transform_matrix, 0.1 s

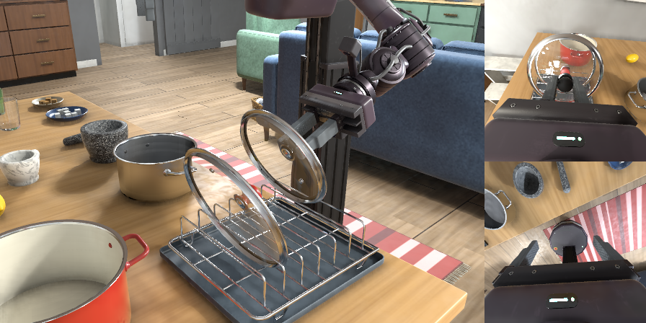R 443 8 322, 0 0 -100, 0 -100 0, 110. L 351 659 188, 88 28 -39, 30 -95 0, 29. Base. Camera 658 1217 439, -34 -85 -40, -93 37 0
right matrix: 1.000 0.000 -0.002 0.443 0.000 -1.000 -0.002 0.008 -0.002 0.002 -1.000 0.322; gripper: 0.110
left matrix: 0.371 0.300 0.879 0.351 0.115 -0.954 0.277 0.659 0.922 -0.001 -0.388 0.188; gripper: 0.029
base: 0.000 0.000 0.000

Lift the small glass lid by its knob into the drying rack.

right matrix: 1.000 0.000 -0.002 0.443 0.000 -1.000 -0.001 0.008 -0.002 0.001 -1.000 0.322
left matrix: 0.302 0.309 0.902 0.344 0.103 -0.951 0.291 0.655 0.948 0.004 -0.319 0.179; gripper: 0.001
